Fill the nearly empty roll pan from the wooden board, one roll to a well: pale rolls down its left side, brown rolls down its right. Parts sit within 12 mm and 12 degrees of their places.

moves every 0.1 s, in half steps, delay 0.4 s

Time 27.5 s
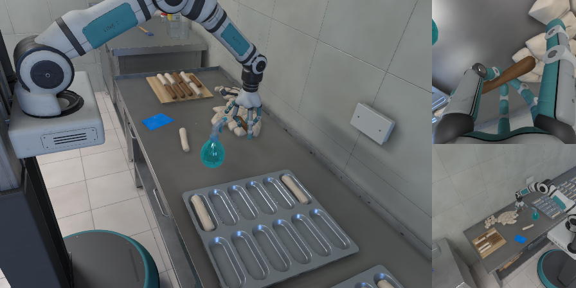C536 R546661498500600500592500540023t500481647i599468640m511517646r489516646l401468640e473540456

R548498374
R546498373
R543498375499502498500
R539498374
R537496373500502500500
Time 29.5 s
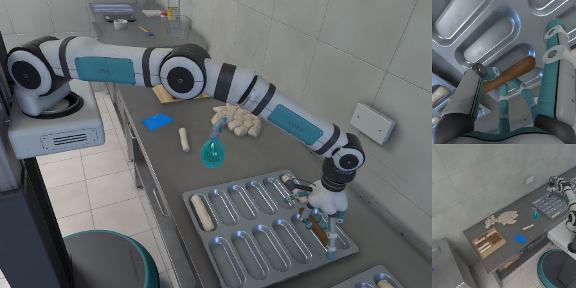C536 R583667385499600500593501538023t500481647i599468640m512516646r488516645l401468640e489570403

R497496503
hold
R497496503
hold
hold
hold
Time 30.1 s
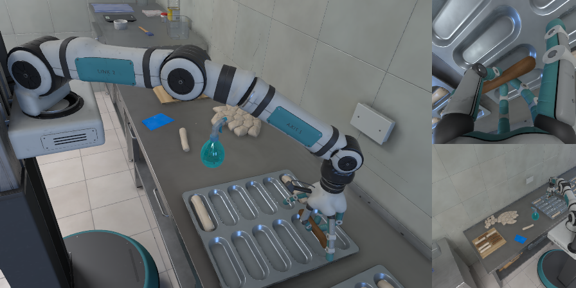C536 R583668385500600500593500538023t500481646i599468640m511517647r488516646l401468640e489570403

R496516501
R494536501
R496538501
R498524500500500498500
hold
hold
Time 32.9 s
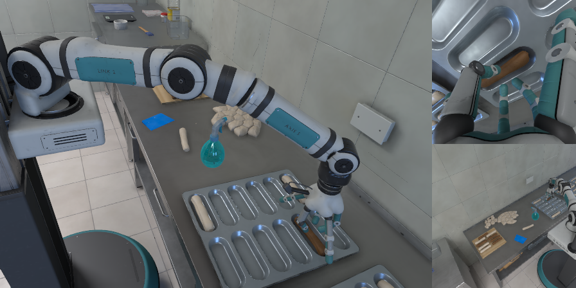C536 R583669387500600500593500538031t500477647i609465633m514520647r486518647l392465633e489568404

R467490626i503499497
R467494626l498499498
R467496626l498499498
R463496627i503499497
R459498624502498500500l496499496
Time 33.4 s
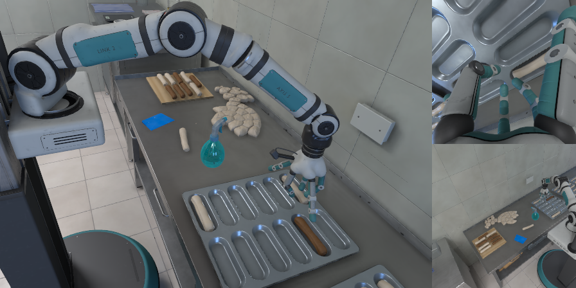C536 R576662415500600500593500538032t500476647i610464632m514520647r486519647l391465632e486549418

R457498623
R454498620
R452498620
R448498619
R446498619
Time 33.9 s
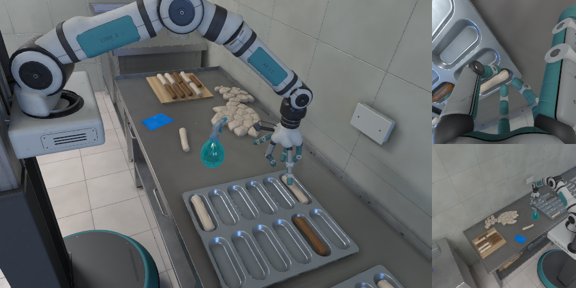C536 R567661449500600500592500538032t500476647i611464631m514520647r486519647l392465633e482543434

R444498618500498500500
R443498616
R437498612
R434498609
R428498608
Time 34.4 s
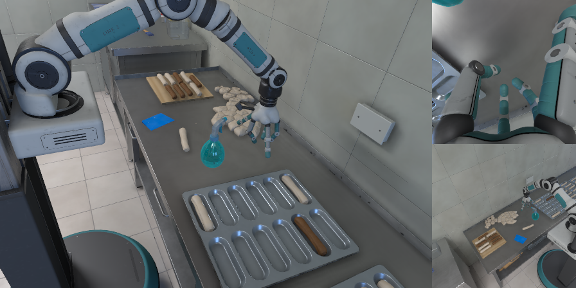C536 R554661481500600500592500539032t500476647i611464631m514520647r486519647l392465633e476540450

R425498605
R421498602
R418498597
R415498594
R411498593502498500500
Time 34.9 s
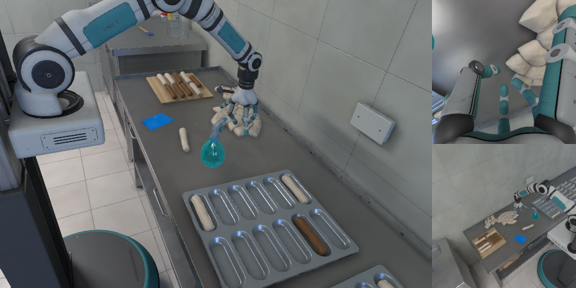C536 R537661512500600499592500539032t500476647i611464631m514520647r486519647l392465633e468539465

R408498591
R406498590
R406496588
R406498588
R406498588
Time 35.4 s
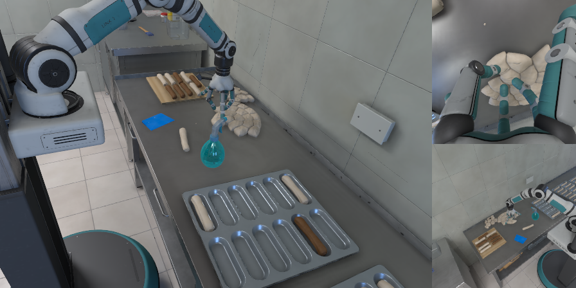C536 R512661542500600500592500540032t500476647i611464631m514520647r486519647l392465633e455540480

R404500588
R406500588
R407502586
R412502581
R418504575502498500500
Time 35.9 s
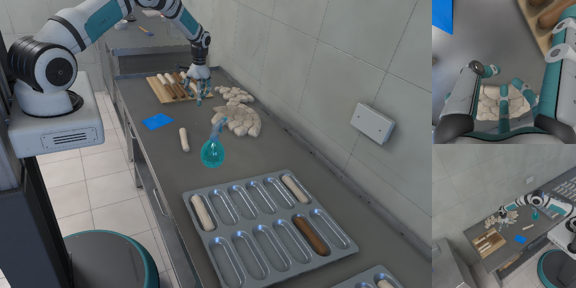C536 R490661564501600500592500540032t500476647i611464631m514520647r486519647l392465633e445544490

R431508561
R447514549
R468522529
R485526511
R496516501
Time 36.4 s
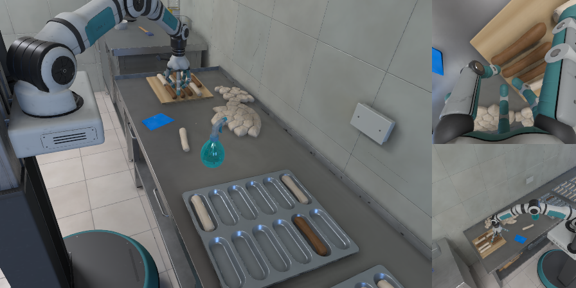C536 R466662587501600500591500540032t500476647i611464631m514520647r486519647l392465633e433556500

R499502498
hold
hold
hold
hold
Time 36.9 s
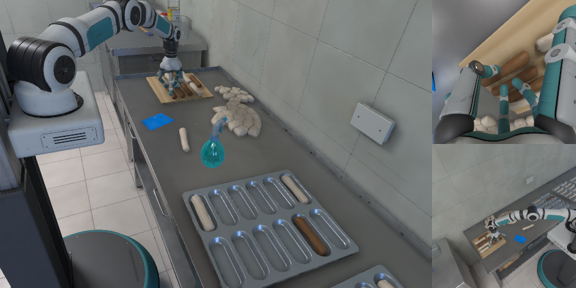C536 R458668594500600500591500541032t500476647i611464631m514520647r486519647l392465633e429566504

R499498496
R500498492
hold
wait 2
R500512498
R502526500
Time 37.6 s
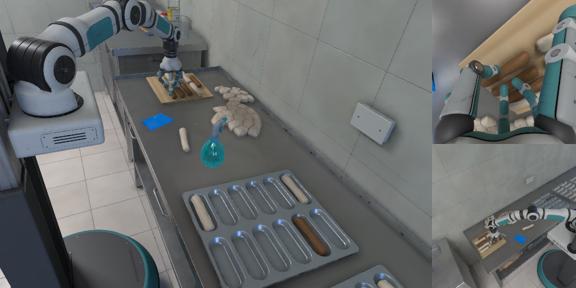C536 R458668594500600500591500541032t500476647i611464631m514520647r486519647l392465633e429565503

R500528498
R500520498500500500500
R499510496
hold
hold
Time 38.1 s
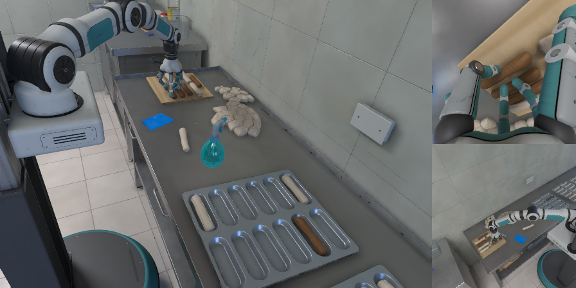C536 R459672594500600500591500541032t500476647i611464631m514520647r486519647l392465633e430570504

hold
Rt500503500i502499498m498497500r502497500
Rt500505500m497496500r503496500
Rt500505500m497496500r503496500
Rt500505500m496495500r503495500
Rt500502499m498498499r501498499
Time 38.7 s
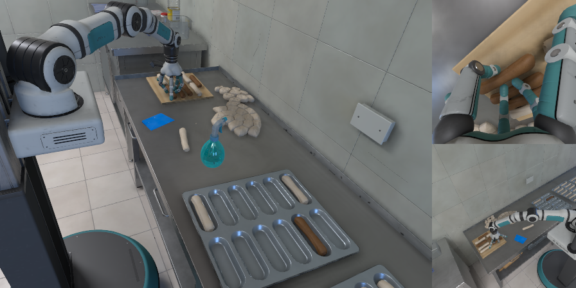C536 R459674594500600500591500541031t500476647i611464631m514519647r486519647l392465633e430571504

R499498498t500504497i498501502m497496497r503496497l498499498
Ri496502504m498497497l501500500
Rt500507498i495502505m497496498r503495498l501500501
Ri495501504m498496499r502496499l501500501
hold
Ri498501502l501500500
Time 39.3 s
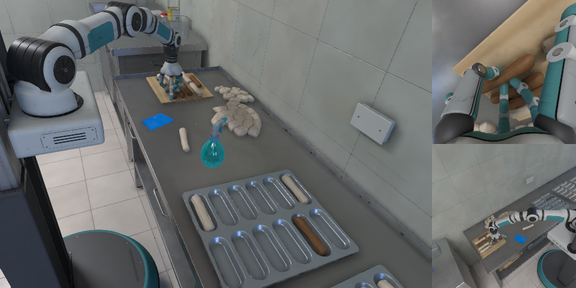C536 R459674594500600500591500541023t500480647i612463630m511516647r489516647l392465633e430571504

R499488496t500505497i497501502r502495498
R499470496
R511454488i498500501l504502503
R528448470i497501502l505502504
R550454448i496501502r502496498
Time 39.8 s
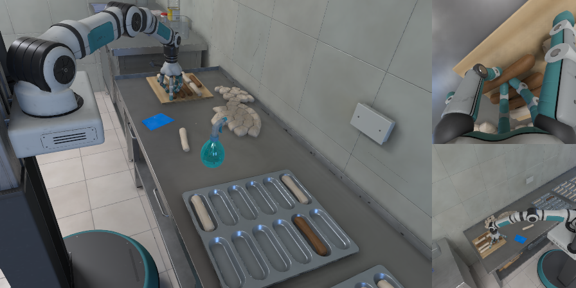C536 R459674594500600500591500541021t500481647i606465635m511515647r489515647l394465635e430571504

R569466428
R585480414
R592486409
R595490408
R595492406
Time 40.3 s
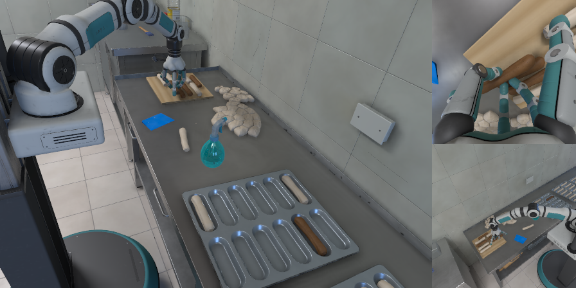C536 R464664588500600500591500541021t500481647i602467638m511515647r489515647l399467639e432558501

R594494404
R593494406
R595494406500502500500
R595496406
R593496406
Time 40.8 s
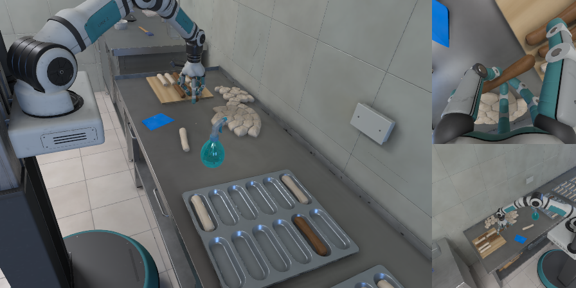C536 R489661565500600500591500541021t500481647i599467639m511515647r489515647l401468640e444544490

R590496403
R588498400
R585498397
R582498394
R578496392
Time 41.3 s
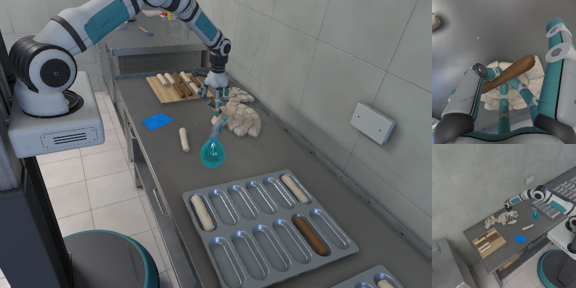C536 R517661538499600501592500540021t500481647i599467639m511515647r489515647l401468640e459540475

R573496388498502500500
R569498385i500500501m500496498l500500499
R566498382
R560498381
R554496379
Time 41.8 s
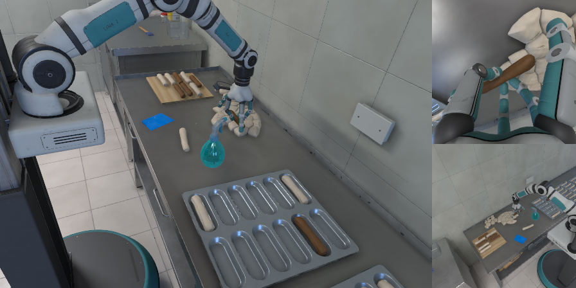C536 R537661513499600501592500540020t500481647i599467639m511515647r489515647l401468640e468540465

R551498377i501500499m499497499r501495498
R546498373
R542498372
R535496373i499500500l500500501
R530498371500502498500
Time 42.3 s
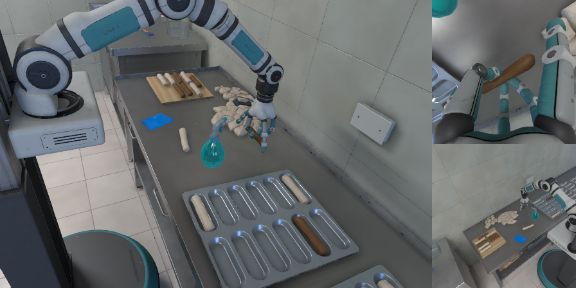C536 R554661482499600500592501539021t500481647i600467640m511514647r490515647l401468639e476540450

R524498370
R514498368
R508496366498500500500
R502498367
R499500368
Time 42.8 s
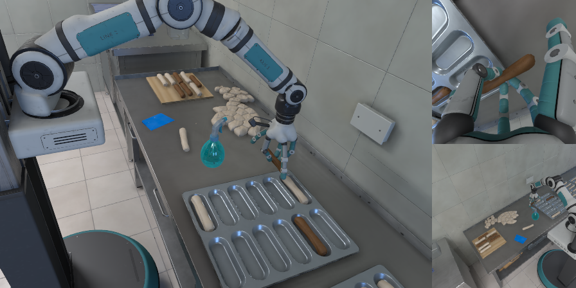C536 R565661448500600500592500539021t500481647i599467639m511514647r489514647l400467639e481541433

R499500368
R499502372
R499506380
R499508395
R498512415498502500500
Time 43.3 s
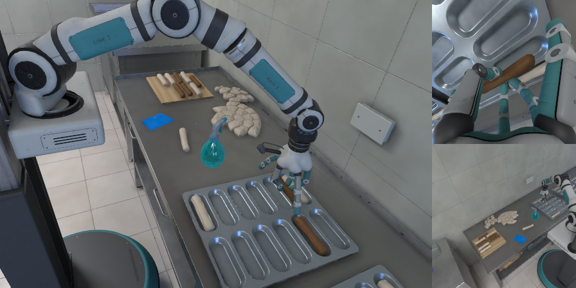C536 R568661409500600500592500539020t500481647i599467640m511514647r489514647l401468640e483542413

R498518442
R497524468
R499522489
R498510500
R498500501
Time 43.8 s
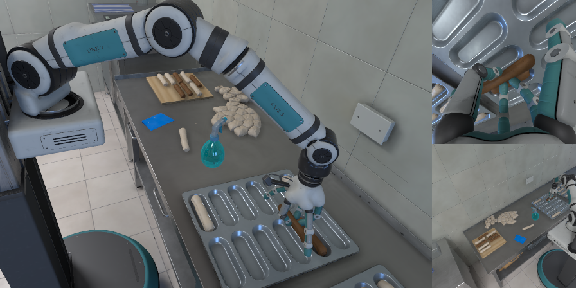C536 R568664381500600500593500538020t500481647i599467640m511514647r489514647l401468640e483548400

hold
hold
hold
hold
R497496505
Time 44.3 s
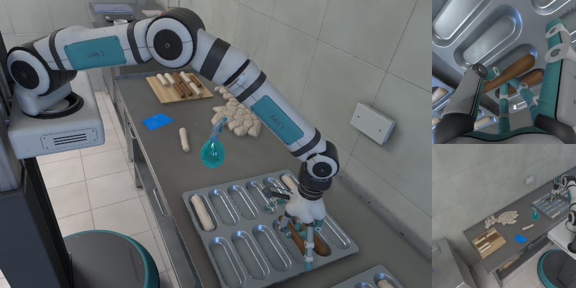C536 R568668378500600500593500538020t500481647i599467640m511514647r489514647l401468640e484551400

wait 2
R496498501
Rm498498499r502496498l499500499
R498498500
R500514500
R498532501l501500500
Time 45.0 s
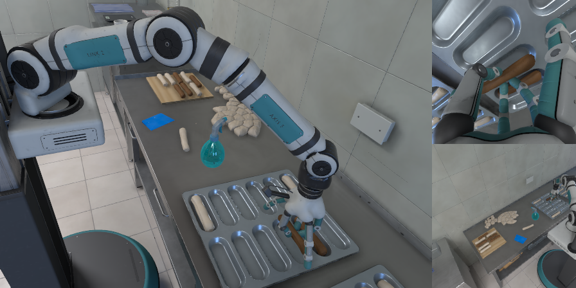C536 R568668379500600500593500538020t500481647i599467640m511514647r489514647l401468640e484550400

R498536501
R500526502
R498512501
R498502501
hold
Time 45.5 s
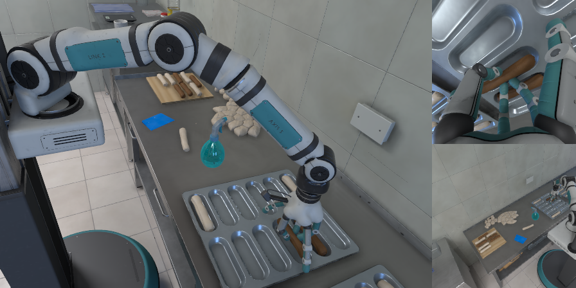C536 R567672379500600500593500538020t500481647i599467640m511515647r489514647l401468639e485553400

hold
Rt500504498m499497499
Rt500502499m500499499r501498499
Rt500499500m500501500r500501500
hold
Rt500499500m501501500r499501500
Rt500499500i501500499m502502500r498501500l499500499
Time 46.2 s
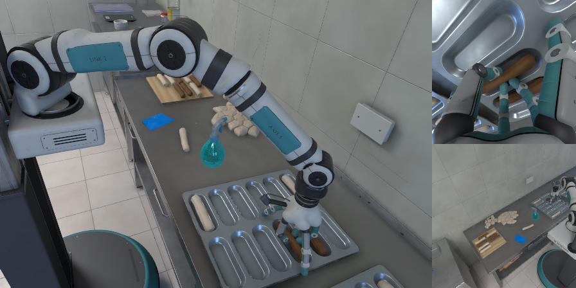C536 R568675379500600500593500538021t500481647i599467640m511515647r489514647l401468640e485555400

Rt500497500i503499498m503503500r497503500l497499498
Rt500498500i508498495l492497495
Ri508498494m501501500l492497495
Ri508498494l492497494
hold
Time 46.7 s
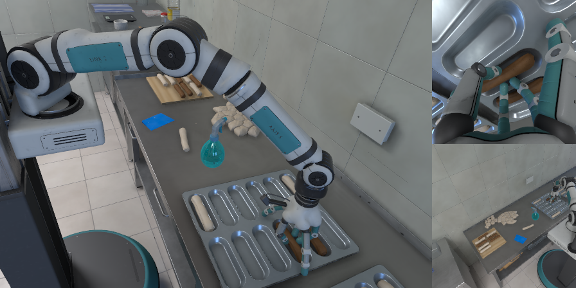C536 R568675379500600500593500538024t500479647i599467639m512517647r488516647l401468639e485555400

hold
R498480501t500498500m501502500r499502500
R497460505
R497448528i502499499l499500499
R498450557i502499498l498500498
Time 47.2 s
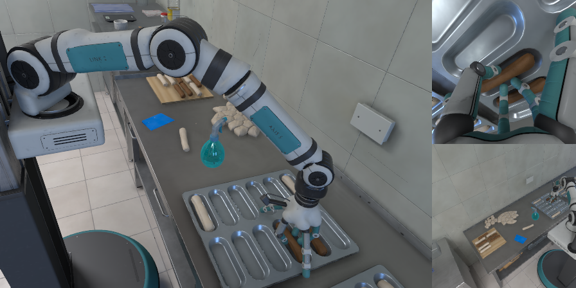C536 R568675379500600500593500538028t500478647i609465632m513518647r487518647l391464632e485555400

R500458591i502499498
R499468613l498499498
R498478627502498500500i502500499
R496484633i501500499
R498490635l499500499
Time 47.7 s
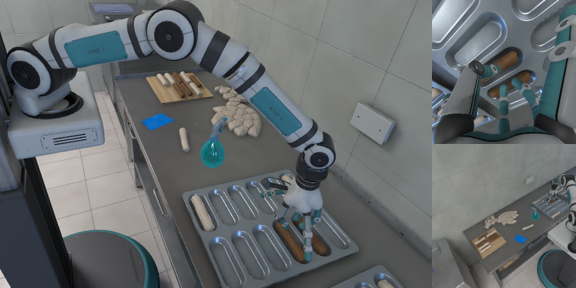C536 R568664390500600499593500538032t500476647i611464631m514520647r486520647l389464631e483546406

R497494637
R493496636
R489498635
R482498633500498500500
R474498632
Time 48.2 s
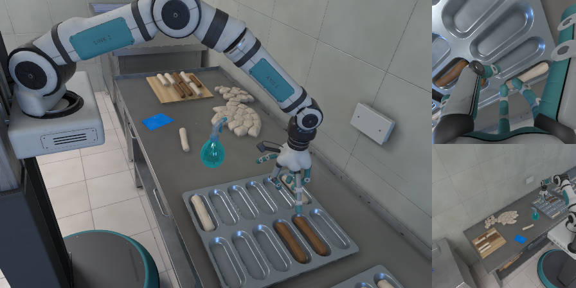C536 R568661425500600500592500538032t500476647i612464629m514520647r486520647l388463629e483542423

R466498630
R458498628
R452498626
R449498623
R445498622
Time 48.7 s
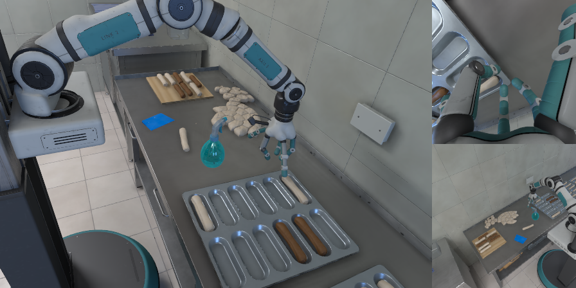C536 R562661461500600499592500539032t500476647i612464629m514520647r486520647l387463629e480541440

R439498621502498500500
R434498618
R429498612
R422498608
R416496605
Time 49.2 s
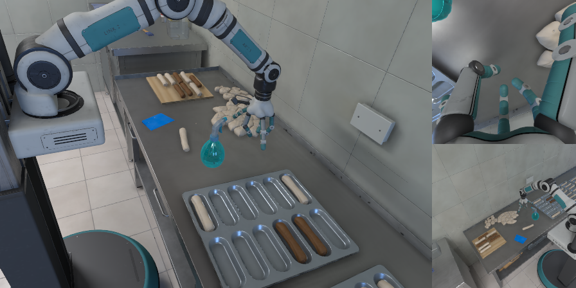C536 R550661492500600499592500539032t500476647i612464629m514520647r486520647l387463629e475541453

R412496600
R407498594
R400500589502498500500
R397498586
R393496583
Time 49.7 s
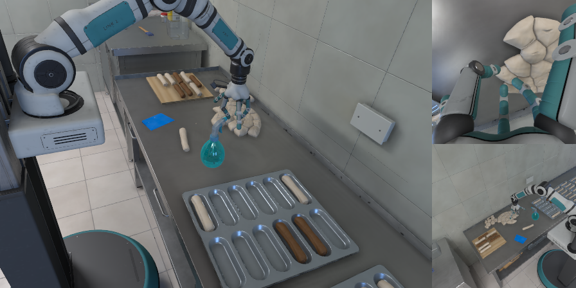C536 R528661525500600499592500540032t500476647i612464629m514520647r486520647l387463629e463540471

R394496581
R392498580
R394498579
R399498574500498500500
R409498570
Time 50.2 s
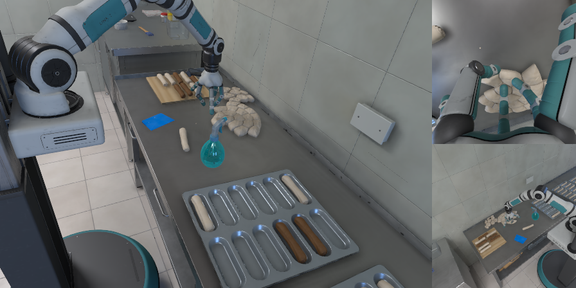C536 R500661548500600500591500541032t500476647i612464629m514520647r486520647l387463629e450538482

R422498559
R437498546
R453496534
R468498523
R481498512
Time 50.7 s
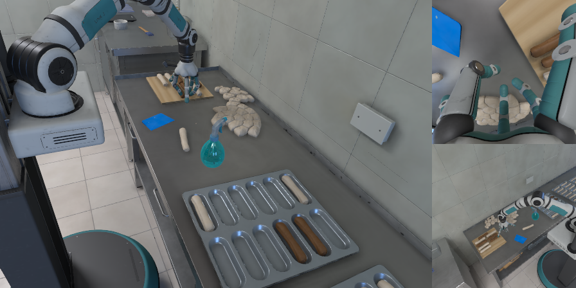C536 R477661567501600499591500541032t500476647i612464629m514520647r486520647l387463629e439540490

hold
hold
hold
hold
hold
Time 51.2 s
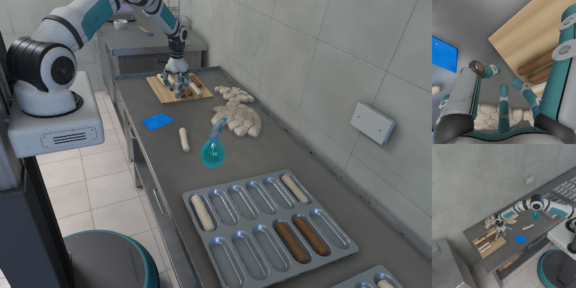C536 R467661574501600500591500541032t500476647i612464629m514520647r486520647l387463629e434543495

R501498494
hold
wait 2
B500503500
B500510500
B500520500
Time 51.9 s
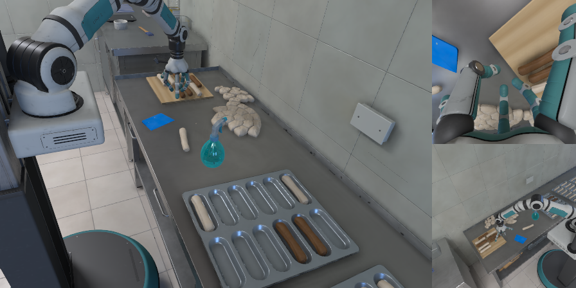C536 R467661574500600500591500541032t500476647i612464629m514520647r486520647l387463629e434543494

B500531500
R498498500 B500541499
B500548499
B500553500
B501555500
B501556499
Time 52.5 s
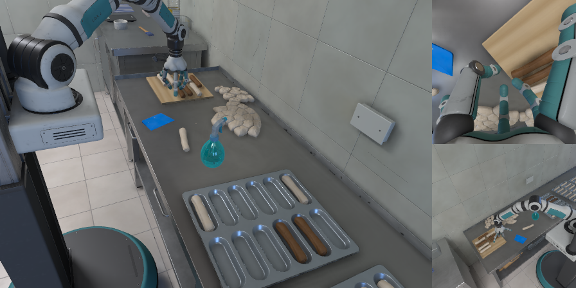C536 R464661580500600500591500541032t500476647i612464629m514520647r486520647l387463629e431543501

B500554499
B500551500
B500545500
B500537500
B500527500
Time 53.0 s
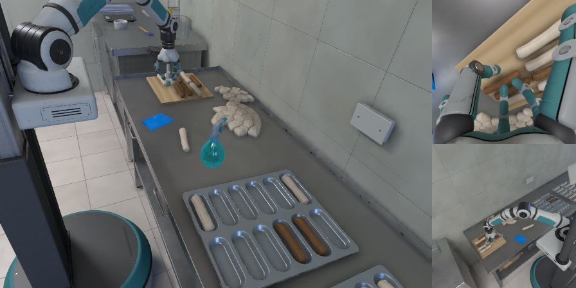C536 R452661609500600500591500541032t500476647i612464629m514520647r486520647l387463629e417543532

B500517500
hold
hold
R499502496 B500500500
R496524499
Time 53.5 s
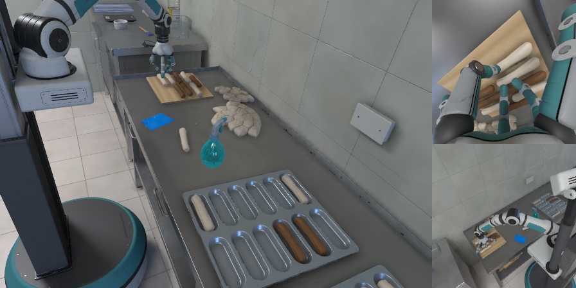C536 R444661626500600500591500541032t500476647i612464629m514520647r486520647l387463629e410542547

R493548502
R496552501500498500500
R499540498
R500526498
R500518498
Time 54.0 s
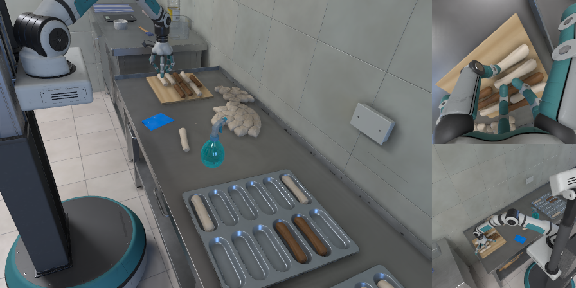C536 R443663627500600500591500541032t500476647i612464629m514520647r486520647l387463629e410544549

R499510498
hold
R499498498
hold
Rt500502500m499499500r502498500
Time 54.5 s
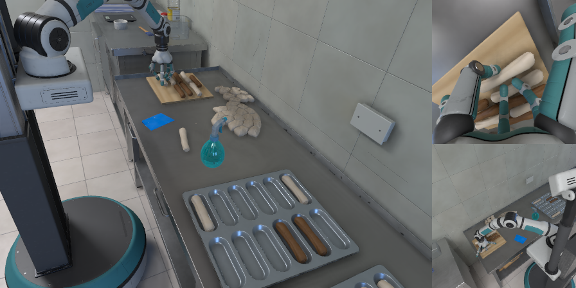C536 R443674628500600500591500542032t500476647i612464629m514520647r486520647l387463629e411551552

Rt500506500m497496500r503496500
Rr503495500
Rt500506500m497496500r503495500
Rt500502499m499499500r502498499
Rt500505497i498501502m498497498r503496497l502501502
Ri496501504l504501504
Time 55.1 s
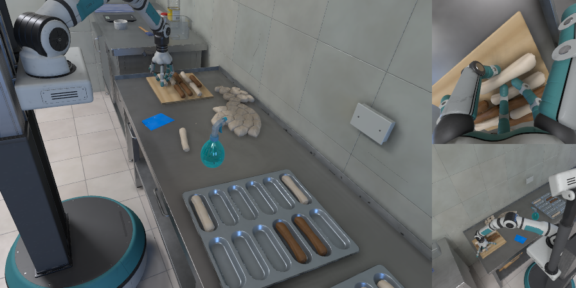C536 R443674628500600500591500542029t500478647i612464629m513519647r487518647l387463629e411551552

Rt500507498i495501504m497495498r503495498l505502504
Rt500506498i494502505l506502505
Ri494502505l506502505
Ri495502504
R499494498i495502504l505501504
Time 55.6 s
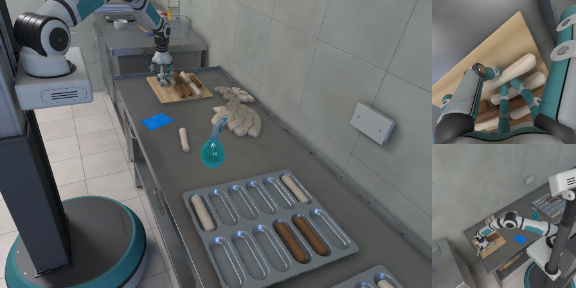C536 R443674628500600500591500542023t500481647i610464632m511516647r489516647l390464632e411551552

R499480498i495502504l506502504
R501460494
R510442484
R522432468
R543436443
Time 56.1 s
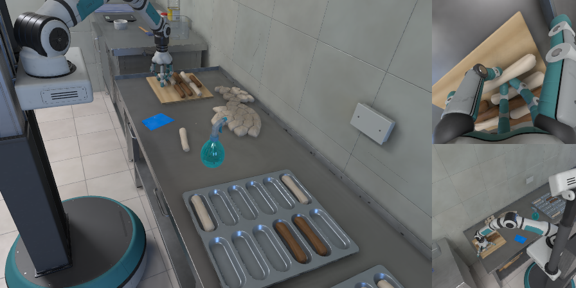C536 R443674628500600500591500542022t500481647i603467637m511515647r489516647l397466637e411551552

R561446420
R573460405500502500500
R577470397
R580478394
R582484394
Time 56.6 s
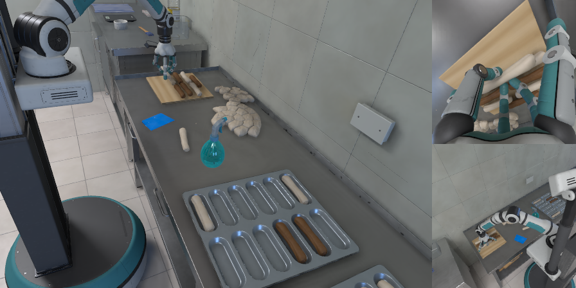C536 R450659619500600500591500542021t500481647i600468640m511515647r489515647l401468639e412539545

R582488392
R580490392
R580492392
R580494394498502500500
R582496394
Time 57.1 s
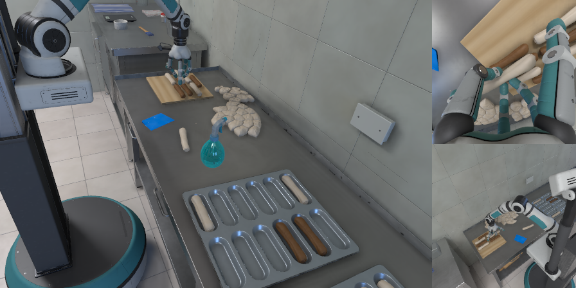C536 R471653592500600500591500541021t500481647i600468640m511515647r489515647l401468639e421526531

R582496392
R580496392
R580496392
R578498392
R578498392
